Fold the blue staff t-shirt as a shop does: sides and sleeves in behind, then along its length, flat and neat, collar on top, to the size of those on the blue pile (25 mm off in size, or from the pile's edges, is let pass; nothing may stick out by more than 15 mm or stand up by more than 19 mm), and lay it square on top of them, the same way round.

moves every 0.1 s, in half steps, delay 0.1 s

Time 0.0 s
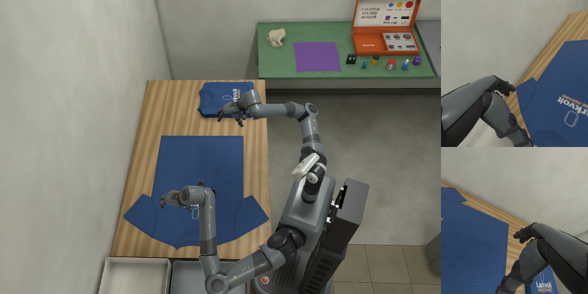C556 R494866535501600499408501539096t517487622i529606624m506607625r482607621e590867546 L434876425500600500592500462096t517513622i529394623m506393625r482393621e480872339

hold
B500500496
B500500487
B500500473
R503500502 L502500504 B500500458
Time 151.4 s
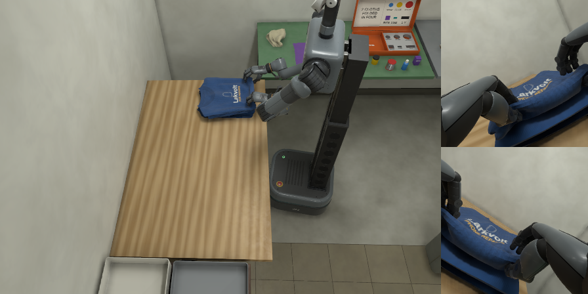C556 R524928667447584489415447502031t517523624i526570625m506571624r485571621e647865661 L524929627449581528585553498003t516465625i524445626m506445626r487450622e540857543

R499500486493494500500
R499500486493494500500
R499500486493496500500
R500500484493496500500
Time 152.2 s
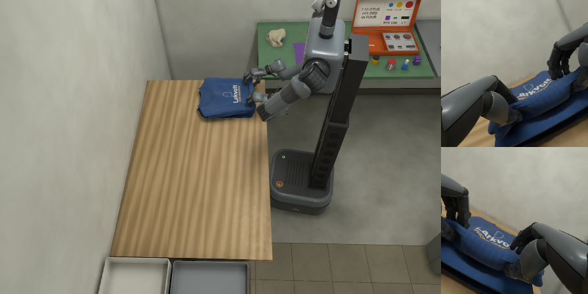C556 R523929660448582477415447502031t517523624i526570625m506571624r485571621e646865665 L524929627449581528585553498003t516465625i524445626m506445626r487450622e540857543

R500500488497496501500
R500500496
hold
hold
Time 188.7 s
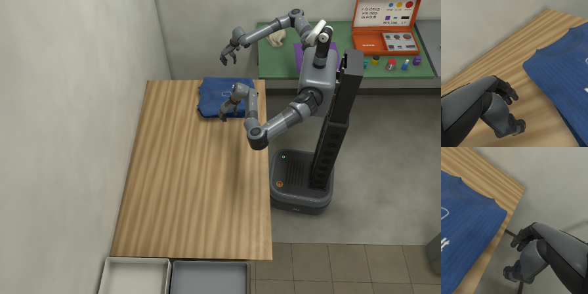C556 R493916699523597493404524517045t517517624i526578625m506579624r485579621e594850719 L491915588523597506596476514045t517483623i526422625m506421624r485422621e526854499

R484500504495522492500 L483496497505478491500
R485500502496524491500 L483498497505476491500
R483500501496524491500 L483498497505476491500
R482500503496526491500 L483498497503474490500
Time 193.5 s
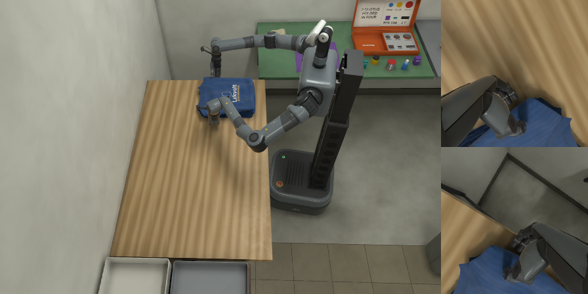C556 R464935686487554417508584554046t517516624i526578625m506578624r485579621e557869694 L463934604489554583494416554047t517485623i526422625m506421624r485422621e526875510

R499502483 L500502516
R499500490 L499502509
hold
hold
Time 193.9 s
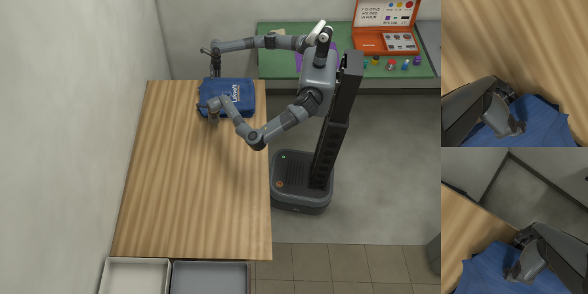C556 R464936683487554417508584554046t517516624i526578625m506578624r485579621e557870694 L463934607490554583494416554047t517485623i526422625m506421624r485422621e525876513

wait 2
Rt500505500i500495500m500496500r500495500 Lt500495500i500505500m500505500r500505500
hold
Ri500495500m500496500r500495500 Li500505500m500505500r500505500
Rt500504500i499494500m500496500r501494500 Lt500497500i500505500m500505500r500505500
Rt500504500m500496500r501494500 Lt500497500i500505500m500505500r500505500
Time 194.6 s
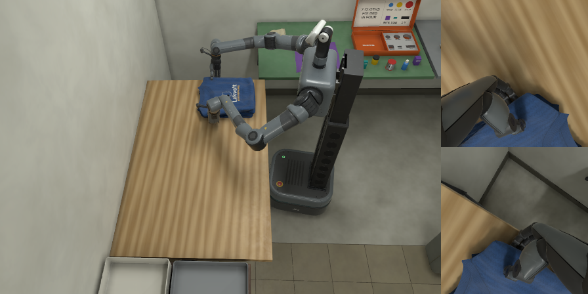C556 R464936683487554417508584554038t517520624i526574625m506574624r485574621e557870693 L463934607489554583494416554038t517481623i526426625m506426624r485426621e525876513

Rt500504500i499494500m500496500r501494500 Lt500497500i500505500m500505500r500505500
Rt500505500i499494500m500496501r501494500 Lt500497500i500505500m500505500r500505500
Rt500505500i499494500m500496501r501494500 Lt499496500i500505500m500505500r500505500
Rt500505500i499494500m500495500r501494499 Li500505500m500505500r500505500
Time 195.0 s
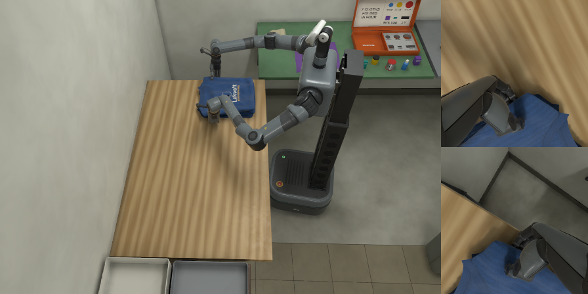C556 R464936683487554417508584554028t517524624i525567625m506570624r486567621e557870693 L463934607489554583494416554029t517478623i525432625m506432624r486432621e525876513

Rt500505500i499494500m500494500r501494499 Lt500496500i500505500m500505500r500505500
Rt500505500i499494500m500494500r501494500 Lt500496500i500505500m500505500r500505500
Rt500506500i499493500m500494500 Lt500496500i500505500m500505500r500505500
Rt500506499i499493499m500494499r500495500 Lt500496500i500505500m500505500r500505500
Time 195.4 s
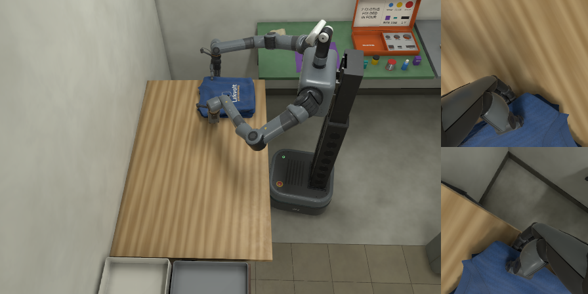C556 R464936683487554417508584554016t517529624i525560625m506563625r486560621e557870693 L463934607489554583494416554018t517473623i525438625m506438624r486438621e525876513

Rt500507499i499492499m500494499r501494500 Lt500496500i499505500m500505500r500505500
Rt500507499i499493499m500494499r501494500 Lt500495500i499505500m500505500r500505500
Ri499493499m500495500r501494500 Lt500495500i499506500m500505500r500505500
Rt500502499i499493498m500495500r501494499 Lt500495500i499506500m500505500r500505500
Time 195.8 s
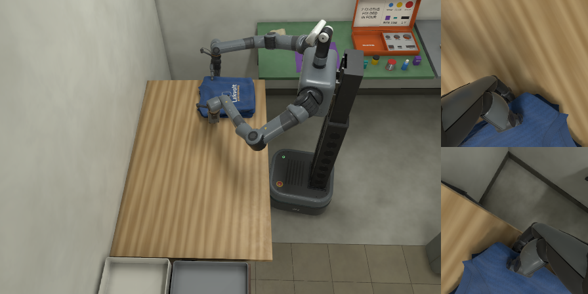C556 R464936683487554417508584554007t516532624i524554626m506557625r487554621e557870693 L463934607489554583494416554008t517469624i524444625m506444625r487444621e525876513

Ri500497499m500495500 Lt500494500i499507499m500505500r500506500
Rm500494500 Lt500493500m500506500r500506500
Rm500494499 Lt501492498i500506498m500502499
Rt501515496i499492497m500497498r500499500 Lt502479493i499512495m500506496
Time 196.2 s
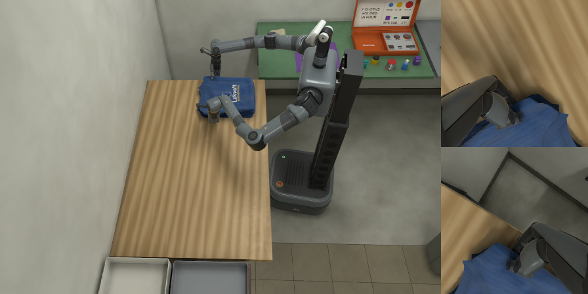C556 R464936683487554417508584554006t516530624i524552625m506552625r487548621e557870693 L463934607489554583494416554003t516469625i524449625m506449626r487450622e525876513

Rt503526492i499486494m500495496 Lt504468487i499517492m500510494
Rt504534487i498481492m500493495 Lt505464485i498519491
Lm500511495
hold
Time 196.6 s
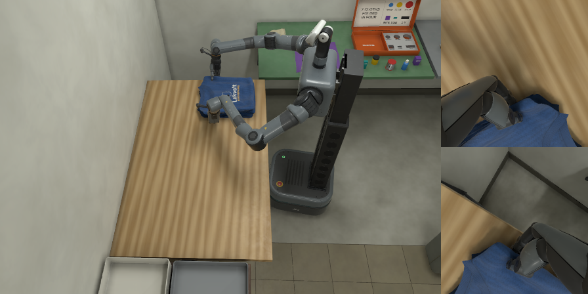C556 R464936683487554417508584554003t516532624i524552625m506552625r487548621e557870693 L463934607489554583494416554001t516468625i524449625m506450625r487452621e525876513

R500500500t504533486i498481491m500490495 L500498500
Rt504534486
hold
R501498498
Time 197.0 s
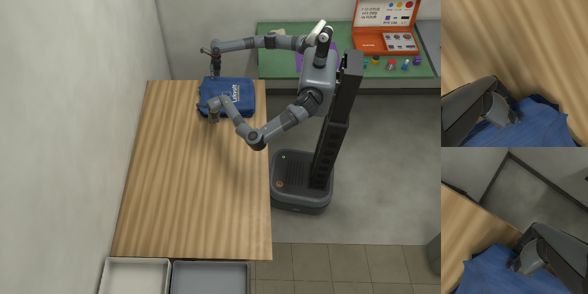C556 R464936683487554417508584554003t516532624i524551625m506552625r487548621e557870693 L463934607489554583494416554001t516467625i524449625m506450625r487452622e525876513

hold
L499498502
hold
R500500500
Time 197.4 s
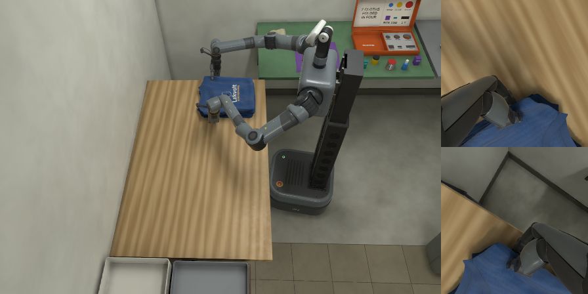C556 R464935682487554417508584554003t516532624i524551625m506552625r487548621e557870694 L463934607489554583494416554001t516467625i524449625m506450625r487452622e525876513

hold
R500498500 L502498501
hold
R501498498
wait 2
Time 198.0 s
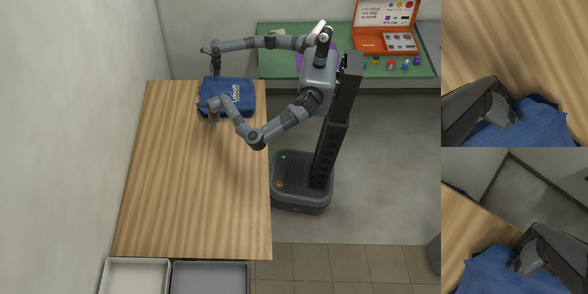C556 R464935682487554417508584554003t516532624i524551625m506552625r487548621e557870694 L463934607489554583494416554001t516467625i524449625m506450625r487452622e525876513

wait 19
R498496499 L499496502
R499492497 L500492504
R500488496 L500488504
R502488497 L501488505
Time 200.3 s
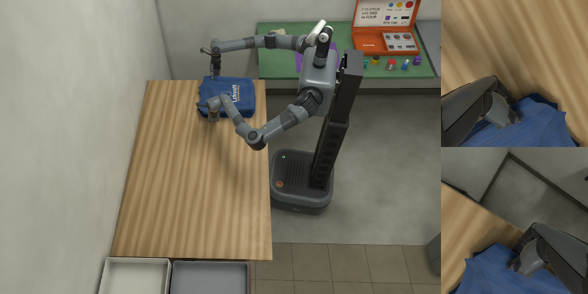C556 R464934682487554417508584554003t516532624i524551625m506552625r487548621e557869694 L463933607489554583494416554001t516467625i524449625m506450625r487452622e525875513

R500490496 L501492505
R500492493 L500494507
R499494490 L499496509
R500496488 L500498512
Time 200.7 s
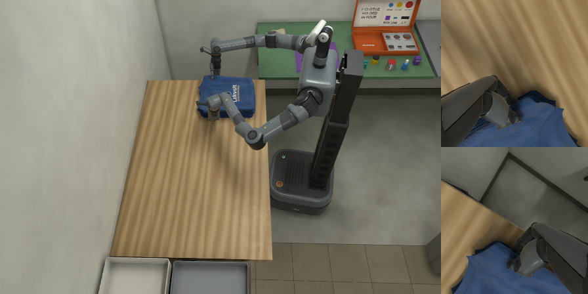C556 R464932681487554417508584554003t516532624i524551625m506552625r487548621e558869695 L463931609489554583494416554001t516467625i524449625m506450625r487452622e525875514

R501498487 L502500513
R501500487 L503500514
R502500485 L502500515
R501498482 L501500517
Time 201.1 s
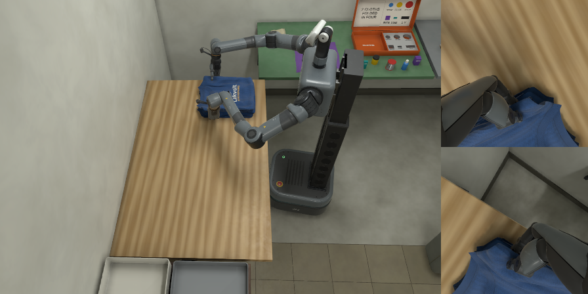C556 R464932678487554417508584554003t516532624i524551625m506552625r487548621e559869695 L463931611489554583494416554001t516467625i524449625m506450625r487452622e524875516

R500498484e502496504 L502500515
R500500484e501496503 L502498513
R501500487 L502498513
R501500487 L502500513
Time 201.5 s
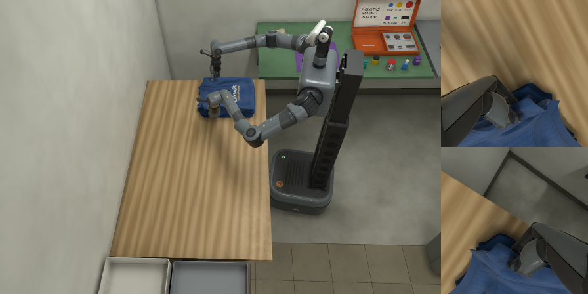C556 R464932675487554417508584554003t516532624i524551625m506552625r487548621e559869696 L463931615489554583494416554001t516467625i524449625m506450625r487452621e523876518

R500504488 L501504510
R501506491 L499506509
R500506493 L500506507
R500506493 L500506507
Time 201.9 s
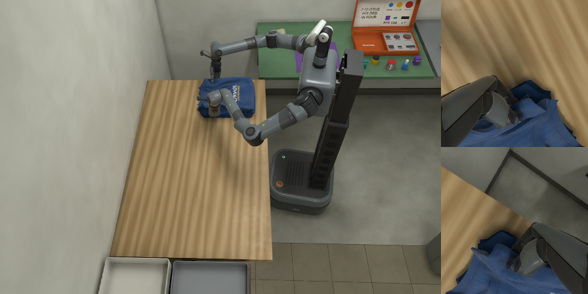C556 R464932672487554417508584554003t516532624i524551625m506552625r487548621e559870696 L463931617489554583494416554001t516467625i524449625m506450625r487452621e523876520

hold
hold
hold
hold
hold
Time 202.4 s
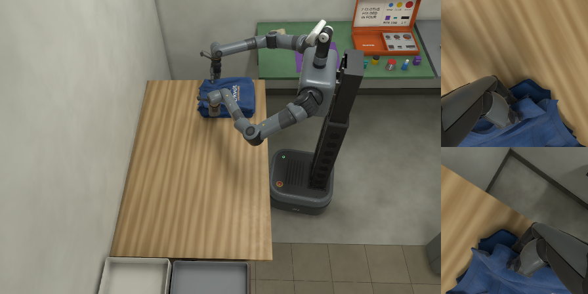C556 R464933672487554417508584554003t516532624i524551625m506552625r487548621e559870696 L463932618489554583494416554001t516467625i524449625m506450625r487453621e523876521

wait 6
R499498497507498500500t504530488i499484493m500492496r500501500 L499498502492500498500t504469487i499517492m500508495r500498500
R499494495515498498500t502514495i500502500m500504499r499511501 L499492506485502498500t502485494i500502498m500495498r499493500e484478523
R498492492520498498500t501495499i502516501m500517500r498521501 L498490508482504499500t501506499i501485501m500484501r498477501
R498492492520498498500t501485500i502524500m500523501r498525501 L498492508482504499500t501516499i502477499m500473501r498474500
